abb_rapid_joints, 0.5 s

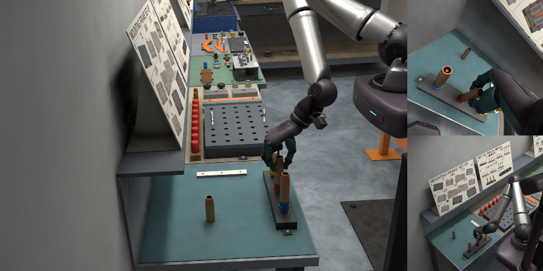R joints 42 65 50 140 33 -60 -55, 390 41 122, -1 -1 -100, 100 -7 -1, 16, tips 14 30 124, 23 61 126, 7 61 125, -10 43 56, -22 41 51. Torso joints 877. Base. Camera 651 1075 753, -5 -89 -45, -100 8 -6
MoveAbsJ [42.1,65.3,49.6,139.7,33.0,-60.4,-55.2], vmax, fine, tool0;
g_MoveTo 16.4;
Set_thumb [14.5,29.7,124.3];
Set_index [23.4,60.9,125.6];
Set_middle [6.5,61.3,124.8];
Set_ring [-9.9,43.0,55.8];
Set_little [-21.9,41.3,50.8];
Set_torso [876.9];
Set_base [0.0,0.0,0.0];

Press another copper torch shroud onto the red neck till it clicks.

MoveAbsJ [42.2,63.9,50.3,140.1,34.7,-59.7,-55.4], vmax, fine, tool0;
g_MoveTo 1.6;
Set_thumb [18.8,60.3,112.2];
Set_index [20.4,42.7,118.7];
Set_middle [6.0,49.9,120.3];
Set_ring [-10.0,43.1,55.4];
Set_little [-21.5,41.3,50.9];
Set_base [0.0,-0.1,0.0];
